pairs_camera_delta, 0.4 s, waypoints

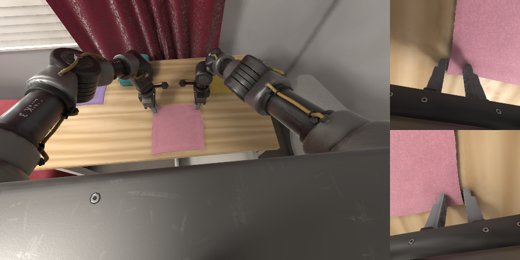R 9 -129 875, -13 48 87, -10 -88 47, 29. L -204 -112 869, 6 46 89, 9 88 -46, 30. Base. Camera 1615, 0 -40 -91

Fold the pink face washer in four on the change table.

R: position x=+1 y=+3 z=+2 rotation rx=+0.2 ry=-0.1 rz=+0.0 grip=-12 | L: position x=+0 y=+4 z=+2 rotation rx=+0.0 ry=-0.2 rz=-0.4 grip=-13 | base forward=+0 left=+0 turn_left=+0.0
